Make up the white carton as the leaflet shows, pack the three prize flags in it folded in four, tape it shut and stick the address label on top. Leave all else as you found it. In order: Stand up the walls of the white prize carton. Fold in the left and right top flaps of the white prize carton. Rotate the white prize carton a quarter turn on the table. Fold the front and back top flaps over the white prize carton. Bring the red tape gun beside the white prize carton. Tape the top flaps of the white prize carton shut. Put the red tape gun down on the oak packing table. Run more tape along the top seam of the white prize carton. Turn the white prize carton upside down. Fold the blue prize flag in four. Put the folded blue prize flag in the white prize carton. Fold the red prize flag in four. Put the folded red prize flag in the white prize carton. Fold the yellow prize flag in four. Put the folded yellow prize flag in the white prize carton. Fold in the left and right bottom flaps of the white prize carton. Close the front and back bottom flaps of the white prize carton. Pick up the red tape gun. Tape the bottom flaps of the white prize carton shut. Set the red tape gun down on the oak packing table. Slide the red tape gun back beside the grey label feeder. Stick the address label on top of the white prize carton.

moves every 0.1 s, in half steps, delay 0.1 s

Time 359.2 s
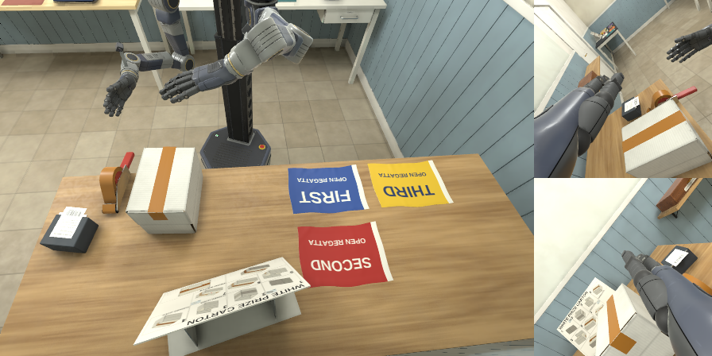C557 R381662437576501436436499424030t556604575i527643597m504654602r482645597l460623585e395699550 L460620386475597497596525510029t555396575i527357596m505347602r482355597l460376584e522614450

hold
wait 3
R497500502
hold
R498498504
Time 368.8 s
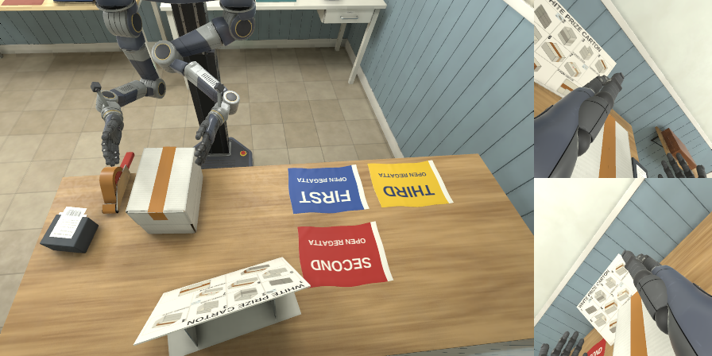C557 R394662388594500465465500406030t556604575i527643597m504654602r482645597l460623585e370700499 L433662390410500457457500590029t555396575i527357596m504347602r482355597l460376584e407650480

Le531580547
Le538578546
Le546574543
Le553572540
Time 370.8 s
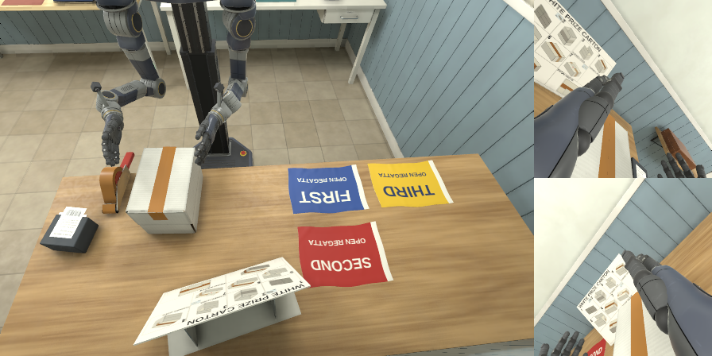C557 R394662388594500465465500406030t556604575i527643597m504654602r482645597l460623585e370699499 L433662390410500457457500590029t555396575i527357596m504347602r482355597l460376584e469699505

hold
hold
Le506500498
hold
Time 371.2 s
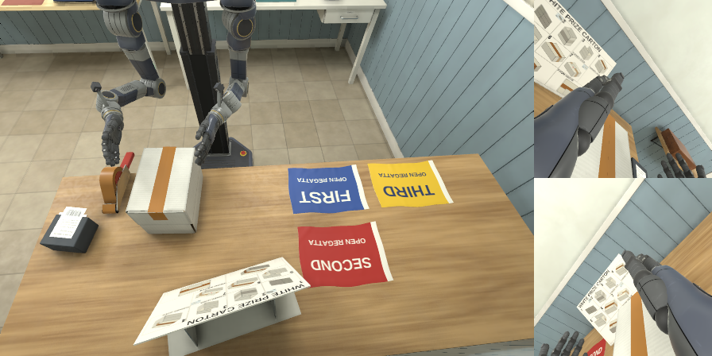C557 R394662388594500465465500406030t556604575i527643597m504654602r482645597l460623585e370699499 L433662390410500457457500590029t555396575i527357596m504347602r482355597l460376584e469699505

hold
L500498503
L501496502
Le504500495
L500496500498500501500
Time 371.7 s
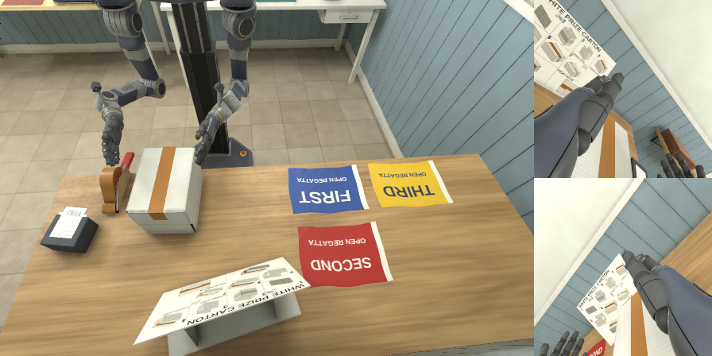C557 R394662388594500465465500406030t556604575i527643597m504654602r482645597l460623585e370699499 L433662390410500457457500590029t555396575i527357596m504347602r482355597l460376584e470699505

hold
L498496501e506500495
L501494502e509500496
L503496500499500498500e508500497
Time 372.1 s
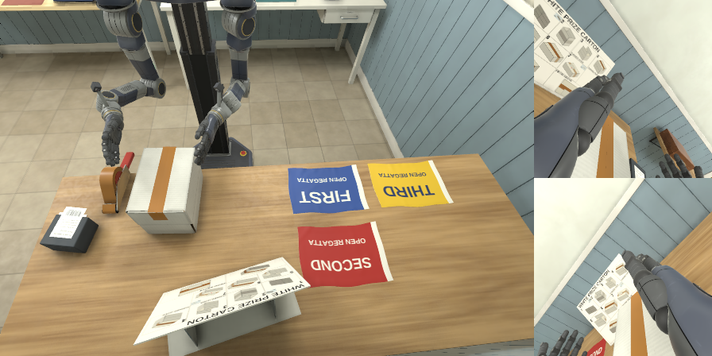C557 R394662388594500465465500406030t556604575i527643597m504654602r482645597l460623585e370700499 L433661389410499457457500590029t555396575i527357596m504347602r482355597l460376584e471699504

Le508500497
hold
hold
L500500503e507502500
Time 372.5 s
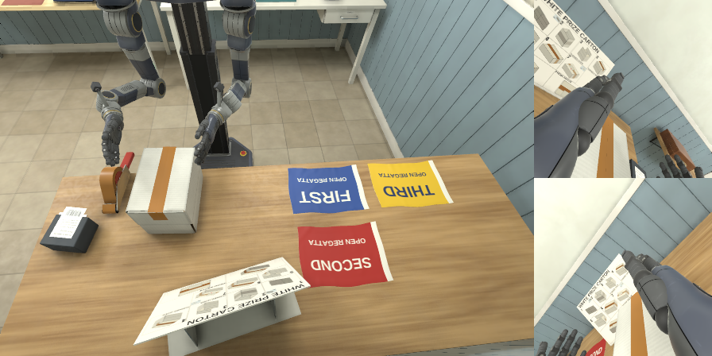C557 R394662388594500465465500406030t556604575i527643597m504654602r482645597l460623585e370699499 L433661389410500457457501590029t555396575i527357596m504347602r482355597l460376584e473699504

Le512502499
L502502503
L500502503
L500502503
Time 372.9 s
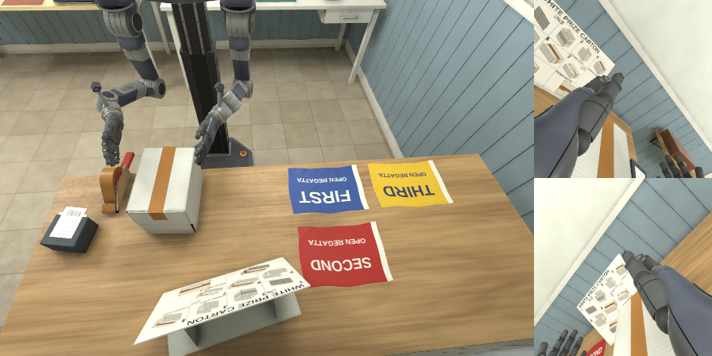C557 R394662388594500465465500406030t556604575i527643597m504654602r482645597l460623585e370700499 L434661389410500457457501590029t555396575i527357596m504347602r482355597l460376584e474700504

L500502503503500500500
L500502503e510500500
L500500503
hold
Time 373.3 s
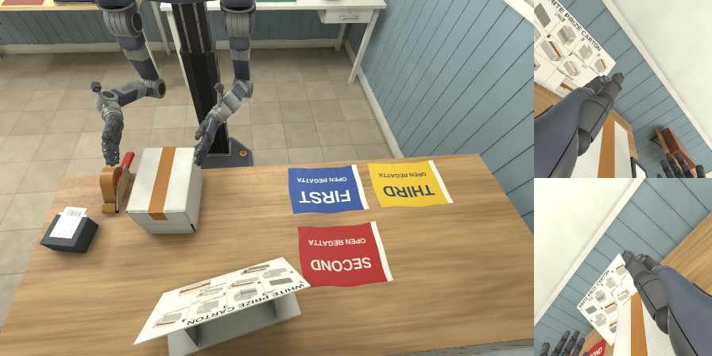C557 R394662388594500465465500406030t556604575i527643597m504654602r482645597l460623585e370700499 L433662390410500457457500590029t555396575i527357596m504347602r482355597l460376584e475700504

L500500503
L500500503
hold
hold
R504526502 L498526501
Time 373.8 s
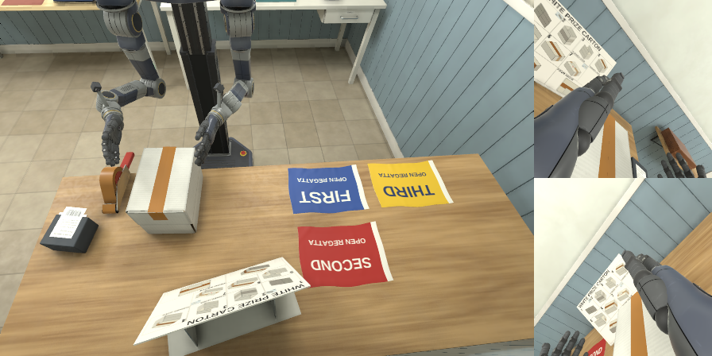C557 R394662388594500465465500406030t556604575i527643597m504654602r482645597l460623585e370700499 L433662390410500457457500590029t555396575i527357596m504347602r482355597l460376584e476700504

R506554501 L497554500
R506564501 L497564500
R504562499 L497564500
R504562499 L497564500
